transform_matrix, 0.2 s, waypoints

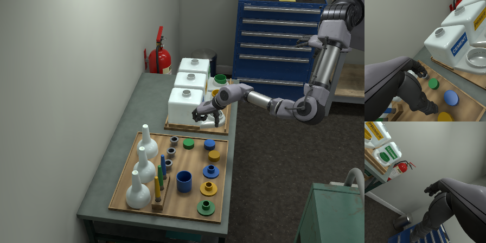R 309 -300 235, 56 -32 -77, 83 26 49, 96, tips 15 -12 123, 26 105 124, 5 106 125, -16 106 122, -40 102 103. L 415 482 178, 0 -1 -100, -98 -18 0, 79, tips 15 1 124, 25 -94 126, 5 -94 126, -11 -40 66, -27 -37 59. Base. Camera -320 1539 1234, 49 -59 -63, -78 -63 -1
right matrix: -0.043 0.830 0.556 0.309 0.912 0.260 -0.318 -0.300 -0.409 0.493 -0.768 0.235; gripper: 0.096; thumb: 0.015 -0.012 0.123; index: 0.026 0.105 0.124; middle: 0.005 0.106 0.125; ring: -0.016 0.106 0.122; little: -0.040 0.102 0.103
left matrix: 0.180 -0.984 -0.002 0.415 -0.984 -0.180 -0.008 0.482 0.007 0.003 -1.000 0.178; gripper: 0.079; thumb: 0.015 0.001 0.124; index: 0.025 -0.094 0.126; middle: 0.005 -0.094 0.126; ring: -0.011 -0.040 0.066; little: -0.027 -0.037 0.059
base: 0.000 0.000 0.000

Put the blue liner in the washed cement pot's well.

right matrix: -0.042 0.830 0.556 0.309 0.911 0.260 -0.320 -0.300 -0.410 0.493 -0.767 0.235
left matrix: 0.357 -0.934 0.000 0.401 -0.934 -0.357 0.004 0.525 -0.004 -0.002 -1.000 0.168; gripper: 0.080; thumb: 0.015 0.001 0.125; ring: -0.011 -0.040 0.065
